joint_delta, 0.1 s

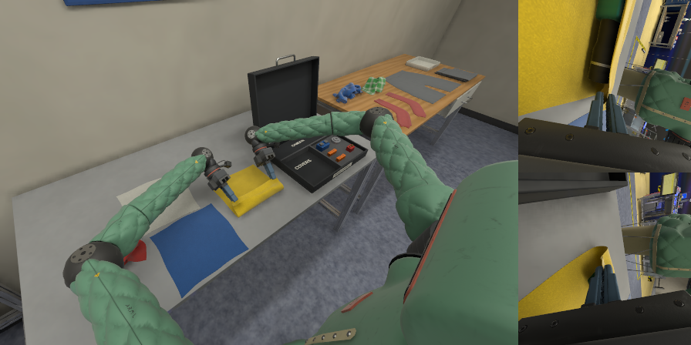R joints 92 48 -109 89 -45 110 -44, 682 -316 52, -83 15 -54, -55 1 84, 2. L joints 79 15 -90 78 -46 102 -19, 685 -107 53, -83 -13 -54, -55 0 84, 7. Torso joints 597. Base. Camera 181 222 772, 54 -49 -69, -65 -76 4

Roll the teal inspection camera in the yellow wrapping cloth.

R499499500499500500499534 L499500502499501500497529 B500500500
